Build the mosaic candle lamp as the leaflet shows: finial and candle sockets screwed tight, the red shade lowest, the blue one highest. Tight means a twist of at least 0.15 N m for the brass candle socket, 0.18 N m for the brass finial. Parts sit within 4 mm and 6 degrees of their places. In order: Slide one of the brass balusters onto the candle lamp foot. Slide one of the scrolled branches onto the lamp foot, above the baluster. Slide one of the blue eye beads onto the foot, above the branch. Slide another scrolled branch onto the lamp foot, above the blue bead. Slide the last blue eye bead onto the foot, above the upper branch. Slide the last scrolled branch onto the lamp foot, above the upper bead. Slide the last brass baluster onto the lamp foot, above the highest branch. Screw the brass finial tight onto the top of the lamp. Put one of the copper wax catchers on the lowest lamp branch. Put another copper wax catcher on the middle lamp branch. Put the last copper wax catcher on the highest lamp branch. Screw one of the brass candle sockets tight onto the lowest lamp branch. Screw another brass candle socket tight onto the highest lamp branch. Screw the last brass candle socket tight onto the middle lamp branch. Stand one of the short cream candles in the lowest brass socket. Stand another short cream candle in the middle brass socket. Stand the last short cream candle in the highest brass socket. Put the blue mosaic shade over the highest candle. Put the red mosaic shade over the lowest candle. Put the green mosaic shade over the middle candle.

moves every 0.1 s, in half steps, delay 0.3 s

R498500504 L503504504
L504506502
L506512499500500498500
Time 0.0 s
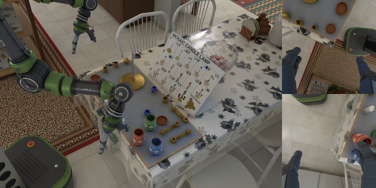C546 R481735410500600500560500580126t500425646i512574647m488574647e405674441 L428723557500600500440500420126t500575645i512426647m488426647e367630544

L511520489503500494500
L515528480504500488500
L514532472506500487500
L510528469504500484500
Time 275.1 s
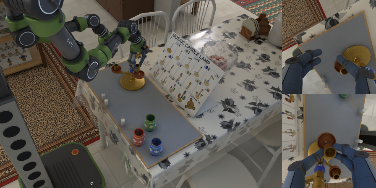C546 R503730524500598480427486433018t500482645i512518646m488516646e450668446 L460742559500600500600500503035t500527645i512475647m488474647e373675507

hold
R500498500
R504498502 L504498501 B498500500
R509498505 L509498505 B494500500
R513496508 L513498508 B491499500
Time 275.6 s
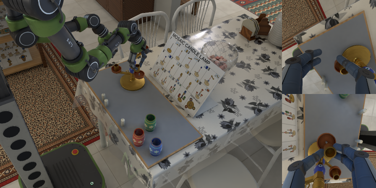C546 R504730523500598480427486433018t500482645i512518646m488516646e450668446 L460742559500600500600500503035t500527645i512475647m488474647e373675507

R515496510 L515498510 B489499500
R515496510 L515498510 B489500500
R513498508 L515498510 B491500500
R511498507 L511500507
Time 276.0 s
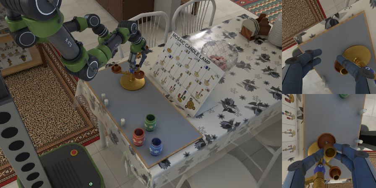C546 R504730523500598480427486433018t500482645i512518646m488516646e450667446 L459742559500600500600500503035t500527645i512475647m488474647e373675506

R507500505
hold
hold
hold
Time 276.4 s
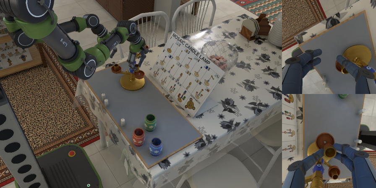C546 R503729523500598480427486433018t500482645i512518646m488516646e449665447 L459742559500600500600500503035t500527645i512475647m488474647e373674507

hold
R506500489504500502500
R514506482505500505500
R516512482
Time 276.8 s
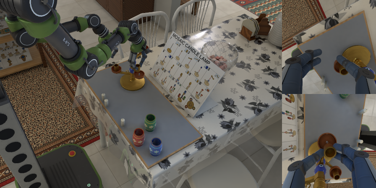C546 R504730524500598480427486433018t500482645i512518646m488516646e449665447 L460743559500600500600500503035t500527645i512475647m488474647e373674507

R509512489
R504510497
R500508498
R498508498
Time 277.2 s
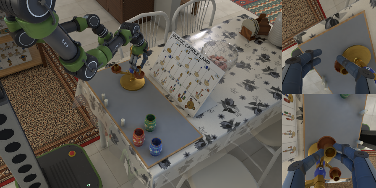C546 R506731521498598482428486432018t500482645i512518646m488516646e450666445 L460742559500600500600500503035t500527645i512475647m488474647e373674507

R498508498 L498498498
R498508498
R500508498
R498508498
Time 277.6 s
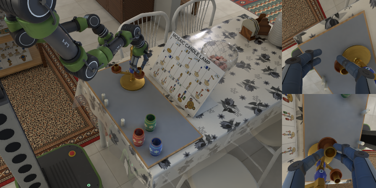C546 R506733521498598482428486432018t500482645i512518646m488516646e450666445 L460742559500600500600500503035t500527645i512475647m488474647e373674507

R498510498
hold
Rt500511497i500488496
hold
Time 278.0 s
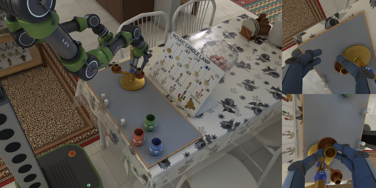C546 R506734521498598482428486432017t500483644i512518646m488516646e450666446 L460742559500600500600500503035t500527645i512475647m488474647e373674507

hold
R499498496
R499486496
R499478496
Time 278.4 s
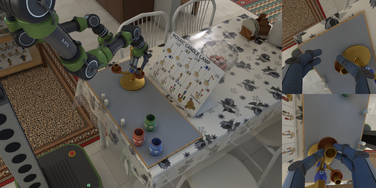C546 R506734522498598482428487432017t500483644i512518646m488516646e450665446 L460742559500600500600500503035t500527645i512475647m488474647e373674507

R499474496
R497480496
hold
hold
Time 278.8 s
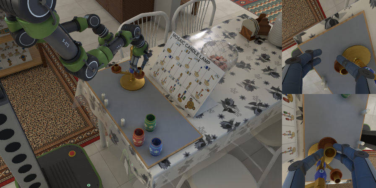C546 R506732521498598482428486432018t500482645i512518646m488515646e450666445 L460743559500600500600500503035t500527645i512475647m488474647e373674507

hold
hold
R491496511 L499498480500502500500t500499500i500501500m500501500
R481494520 L498498455500504500500t500495499i500504499m500505499
R482494518 L495500427500506500500t500499500i500501500m500502500
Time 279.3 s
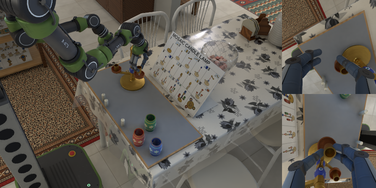C546 R506731521498598482428486432018t500482645i512518646m488515646e450666445 L460742559500600500600500503035t500527645i512475647m488474647e373674507

R489496509 L494500404500510500500t500494499i500505499m500505499
L494498388500512500500t500500501i500501500m500501500
L496500378500514500500t500496499i500503499m500504499
L494504376500516500500t500501501i500499501m500500501
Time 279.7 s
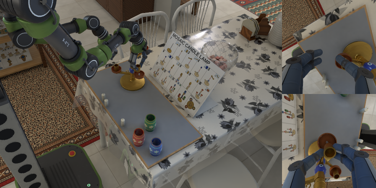C546 R504730524498598482428486432018t500482645i512518646m488515646e449665447 L460742553500600500600500501030t500524645i512477646m488477646e371675505

L494510376500516498500
L496522378498516498500t500502501
L495536384498516498500m500499500
L495552401498514500500
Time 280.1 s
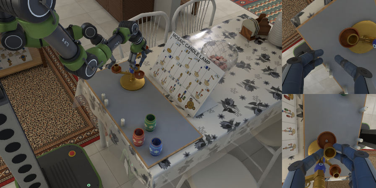C546 R503730524498598482428486432018t500482645i512518646m488515646e449665447 L459743532499600501600501493026t500522645i512479646m488479646e362674501

L494562419498512500500
L497558443
L499548462498506500500
L499528480
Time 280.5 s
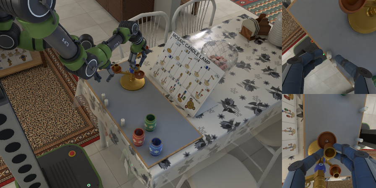C546 R503730524498598482428486432018t500482645i512518646m488515646e449665447 L458748512500600501599500483029t500523646i512477647m488478647e357674502

hold
L498502498500500498500
L498500498
hold
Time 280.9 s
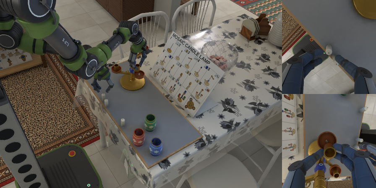C546 R504730524498598482428486432018t500482645i512518646m488515646e450665447 L458757504500600500598500479029t500523646i512477647m488477647e359674503

hold
R507502489506500499500
R514506482510500497500
R515508480
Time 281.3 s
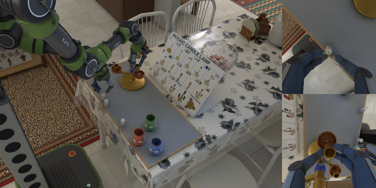C546 R504730524498598482428486432018t500482645i512518646m488515646e449665447 L458758504501600500598500479029t500523646i512477647m488477647e359674503

R512508485506500499500
R505510493
R501512496
R498510500
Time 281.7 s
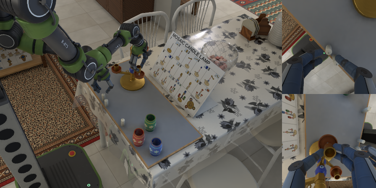C546 R506731522499599486428490432018t500482645i512518646m488515646e449667444 L458758504501600500598500479029t500523646i512477647m488477647e359674503

R498508500
R498508500
R498508498
R498508498t500513495m500491497
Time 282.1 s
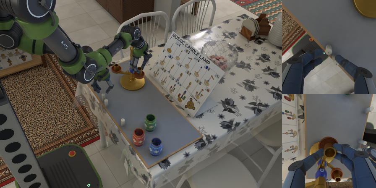C546 R506733521499599487428490432018t500482645i512518646m488515646e449667443 L458758504501600500598500479029t500523646i512477647m488477647e359674503

R498508498
hold
hold
R498500498
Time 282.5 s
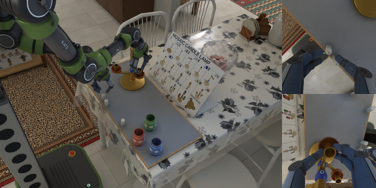C546 R506735521499599487428491432018t500482645i512518646m488515646e449667443 L458758504501600500598500479029t500523646i512477647m488477647e359674503

hold
hold
R500500498498534500500
R500500498498570500500
R501500496494606501500
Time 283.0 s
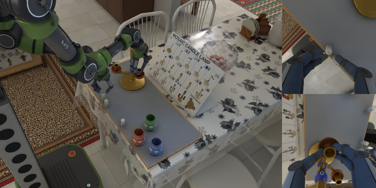C546 R506736521499599488428491432018t500482645i512518646m488515646e449667443 L458758504501600500598500479029t500523646i512477647m488477647e359674503

R501500496492626501500
R501500494490638503500
R501498494492640503500
R499498492494640501500
